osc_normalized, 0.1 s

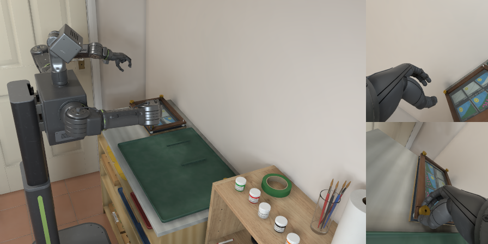R 525 158 896, 0 -2 -100, 43 90 -2, 18, tips 14 24 104, 21 54 105, 6 55 105, -9 36 47, -19 35 42. L 461 391 1159, 42 4 -91, -90 -8 -42, 33, tips 13 -16 104, 20 -62 106, 5 -62 105, -8 -34 56, -18 -33 50. Base. Camera -133 -1462 2000, 40 75 -52, 90 -43 6

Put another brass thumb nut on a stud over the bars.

[0.003, 0.003, 0.001, 0.002, -0.008, -0.260, 0.92, 0.000, 0.000, 0.000, 0.000, 0.000, 0.000, 0.000, 0.000, 0.000, 0.000, 0.000, 0.000, 0.000, 0.000, 0.000, 0.000, 0.000, 0.000, 0.000, 0.000, 0.000, 0.17, 0.000, 0.000, 0.000, 0.000, 0.000, 0.000, 0.000, 0.000, 0.000, 0.000, 0.000, 0.000, 0.000, 0.000, 0.000, 0.000, 0.000, 0.000]
